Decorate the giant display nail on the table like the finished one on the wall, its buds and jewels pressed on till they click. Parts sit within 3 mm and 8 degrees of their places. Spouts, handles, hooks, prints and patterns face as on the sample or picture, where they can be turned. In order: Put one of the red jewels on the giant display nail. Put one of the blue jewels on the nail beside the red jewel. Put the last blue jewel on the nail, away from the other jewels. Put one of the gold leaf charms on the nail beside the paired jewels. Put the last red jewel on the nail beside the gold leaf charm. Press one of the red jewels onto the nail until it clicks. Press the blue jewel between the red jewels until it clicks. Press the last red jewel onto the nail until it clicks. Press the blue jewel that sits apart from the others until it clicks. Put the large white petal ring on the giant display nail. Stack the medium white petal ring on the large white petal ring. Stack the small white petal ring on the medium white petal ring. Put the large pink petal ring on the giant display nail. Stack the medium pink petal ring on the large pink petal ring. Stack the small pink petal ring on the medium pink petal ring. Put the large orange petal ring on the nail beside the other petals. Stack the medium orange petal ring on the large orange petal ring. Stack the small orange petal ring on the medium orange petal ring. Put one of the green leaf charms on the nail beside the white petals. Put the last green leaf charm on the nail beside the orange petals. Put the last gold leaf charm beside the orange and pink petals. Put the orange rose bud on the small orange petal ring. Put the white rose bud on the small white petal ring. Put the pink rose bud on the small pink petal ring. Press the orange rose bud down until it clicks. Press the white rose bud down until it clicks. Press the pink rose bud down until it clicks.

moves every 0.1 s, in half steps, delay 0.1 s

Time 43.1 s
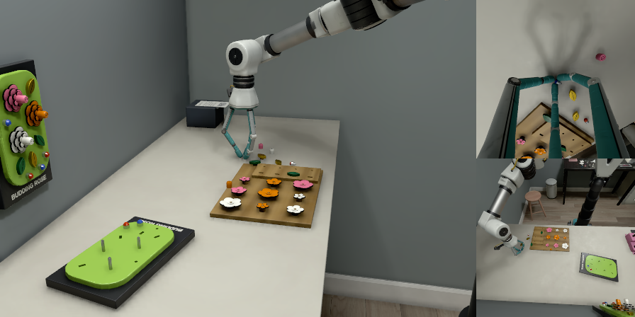C520 R505615573500600500600500497008t500491698i511503699m490503699e575507526

Ri491498497
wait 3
R503496497
hold
hold
R503476495
R501458486498498502500
R491438457491490502500
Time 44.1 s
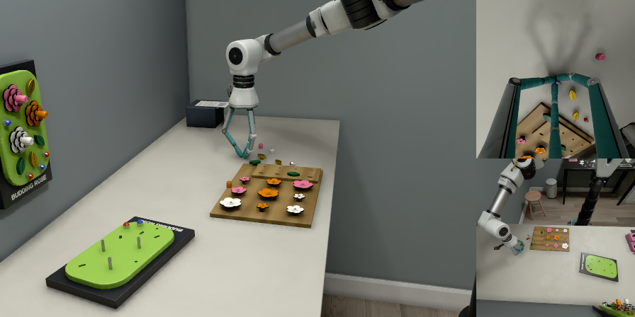C520 R505614573500600500600500497007t500493698i511503699m490503699e575507527

R479434424485482505500
R466444390480472508500
R462458373475468511500
R460474363475466513500
R458484360472466515500
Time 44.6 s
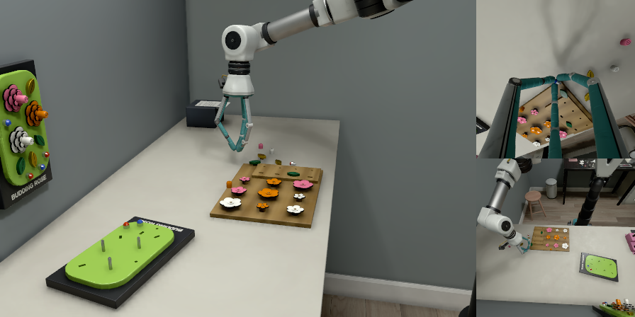C520 R498603552495599487599507514007t500493698i511503699m490503699e581501530

R457490358474464515500e493514494
R457490358474464517500e489516494
R457492358473464519500e488518491
R456492360473466521500
R456492360475468521500
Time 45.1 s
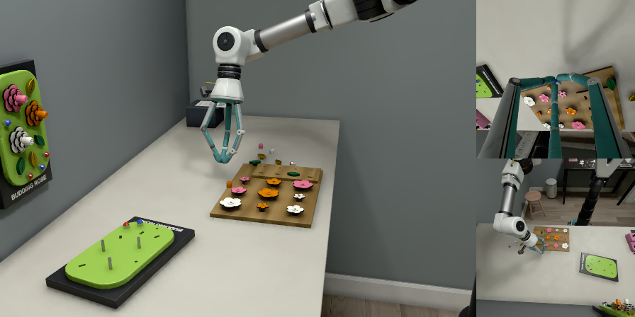C520 R489601526490595469592521534007t500493698i511503699m490503699e580503529

R458494360477468524500
R457494358477468524500m509498497
R459494358476468526500
R456494360476470526500
R456494360478470528500
